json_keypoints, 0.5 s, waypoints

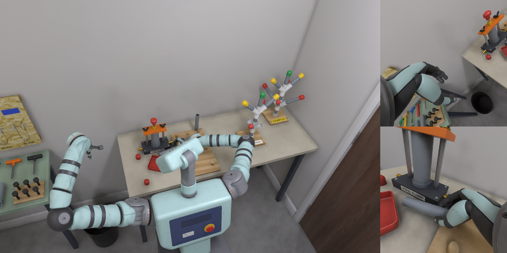R 592 -78 27, -2 53 -85, 100 4 0, 18, tips 12 25 104, 20 56 105, 5 55 105. L 419 383 362, 0 0 -100, -100 0 0, 40, tips 12 -13 105, 20 -66 106, 5 -65 105. Base. Camera -509 231 1417, 65 -24 -72, -31 -95 3
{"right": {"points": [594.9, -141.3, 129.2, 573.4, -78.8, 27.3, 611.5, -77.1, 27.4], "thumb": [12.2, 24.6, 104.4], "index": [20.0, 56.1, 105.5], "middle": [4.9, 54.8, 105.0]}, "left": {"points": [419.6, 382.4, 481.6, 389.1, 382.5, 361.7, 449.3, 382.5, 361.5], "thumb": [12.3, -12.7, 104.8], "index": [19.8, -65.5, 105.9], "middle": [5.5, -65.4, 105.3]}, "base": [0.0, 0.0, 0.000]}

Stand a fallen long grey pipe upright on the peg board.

{"right": {"points": [582.8, -120.2, 209.8, 570.2, -87.3, 94.5, 593.6, -86.2, 94.6], "thumb": [14.2, 40.6, 99.4], "index": [19.0, 46.6, 102.5], "middle": [4.6, 48.1, 102.8]}, "left": {"points": [419.5, 382.4, 481.7, 388.8, 382.6, 361.8, 449.4, 382.7, 361.6], "thumb": [12.4, -12.5, 104.8], "index": [19.8, -66.2, 105.9]}}
